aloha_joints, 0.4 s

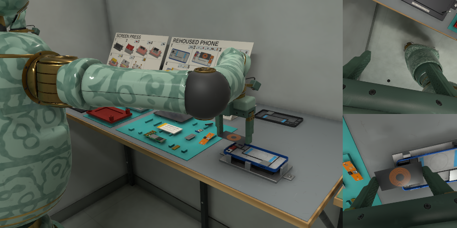R joints 89 82 -82 101 120 -106 62, 443 -482 61, 0 -2 -100, -16 -99 2, 86. L joints 103 83 -66 127 163 -143 103, 354 374 212, 0 0 -100, 0 -100 0, 110. Torso joints 262. Base. Camera -289 -800 463, 74 55 -38, 57 -82 -7
[1.793, 1.454, -1.143, 2.213, 2.850, -2.504, 1.802, 1.00, 1.556, 1.424, -1.429, 1.766, 2.093, -1.844, 1.086, 0.78, 0.262, 0.000, 0.000, 0.000]

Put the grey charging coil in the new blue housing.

[1.793, 1.453, -1.144, 2.213, 2.850, -2.505, 1.802, 1.00, 1.510, 1.491, -1.404, 1.584, 2.076, -1.795, 0.815, 0.77, 0.262, 0.000, 0.000, 0.000]
